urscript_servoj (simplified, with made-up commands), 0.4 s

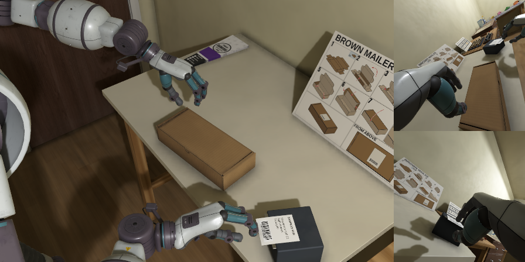R joints -10 46 -29 126 -65 -78 98, 456 -362 882, 65 -41 -64, 54 -35 77, 27, tips 21 34 153, 30 82 155, 6 82 154. L joints 69 53 -80 112 63 -30 5, 622 68 943, 14 -22 -97, -54 80 -26, 42, tips 21 -27 153, 30 -89 154, 6 -89 154. Torso joints 549. Base. Camera 49 -804 1762, 42 61 -67, 79 -61 -7
right: servoj([-0.1758, 0.8038, -0.5127, 2.2068, -1.1282, -1.3575, 1.7095])
right: rq_move(196)
right: set_thumb([0.021, 0.034, 0.153])
right: set_index([0.030, 0.082, 0.155])
right: set_middle([0.006, 0.082, 0.154])
left: servoj([1.2067, 0.9318, -1.3911, 1.9552, 1.0936, -0.5322, 0.0901])
left: rq_move(166)
left: set_thumb([0.021, -0.027, 0.153])
left: set_index([0.030, -0.089, 0.154])
left: set_middle([0.006, -0.089, 0.154])
set_torso([0.549])
set_base([0.000, 0.000, 0.0000])

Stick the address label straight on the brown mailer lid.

right: servoj([-0.1447, 0.8184, -0.4908, 2.1752, -1.0839, -1.3281, 1.7167])
right: rq_move(197)
left: rq_move(165)
set_base([0.000, 0.000, -0.0001])
